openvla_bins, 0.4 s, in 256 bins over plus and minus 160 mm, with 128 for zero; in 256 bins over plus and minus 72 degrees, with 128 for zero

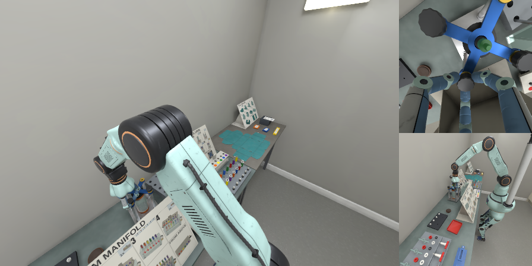R -323 313 614, 0 85 53, 99 9 -14, 24, tips 0 -19 145, 17 11 146, -18 10 146. Base. Camera 804, 0 -85 -53

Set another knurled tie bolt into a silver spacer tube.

128 128 128 128 131 130 59 128 116 131 140 136 133 115 135 132 128 128 128
